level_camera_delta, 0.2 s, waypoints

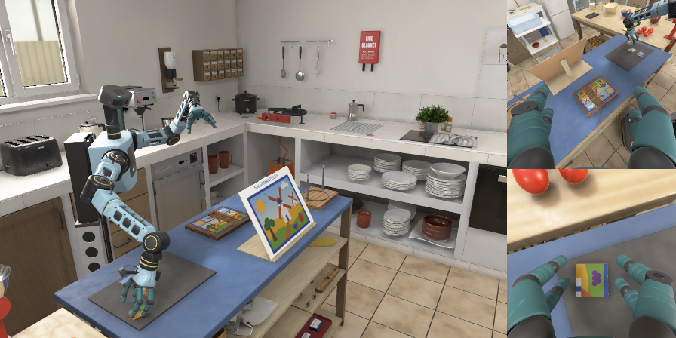R -404 802 1005, -36 89 -28, -62 0 79, 67, tips 19 -42 131, 19 42 131, -19 42 131, -19 -42 131. L -275 412 1885, 30 58 -76, -95 13 -27, 112, tips 19 66 131, 19 -66 131, -19 -66 131, -19 66 131. Base. Camera 848, -1 32 95, 100 2 0

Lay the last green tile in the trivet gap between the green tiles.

R500504502500499500499t500500500i500500500m500501500r500499500 L500500501500500500500 B500500500
